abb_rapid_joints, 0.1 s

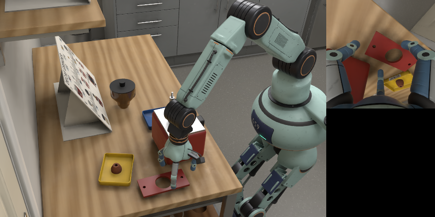R joints -16 37 93 -4 42 21, 502 147 56, 0 -1 -100, 100 -4 0, 104, tips 0 -60 147, 52 30 147, -52 30 147. Torso joints 262. Base. Camera 895 928 1002, -31 -73 -61, -92 38 2
MoveAbsJ [-15.9,37.4,92.6,-4.1,42.0,21.1], vmax, fine, tool0;
g_MoveTo 103.6;
Set_thumb [0.0,-60.2,146.5];
Set_index [51.6,29.9,146.7];
Set_middle [-51.7,29.6,146.7];
Set_torso [261.7];
Set_base [0.0,0.0,0.0];

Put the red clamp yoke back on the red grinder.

MoveAbsJ [-15.8,37.3,93.0,-4.1,41.5,21.1], vmax, fine, tool0;
g_MoveTo 104.0;
Set_thumb [0.0,-60.4,146.5];
Set_index [52.2,29.8,146.6];
Set_middle [-52.0,29.8,146.7];
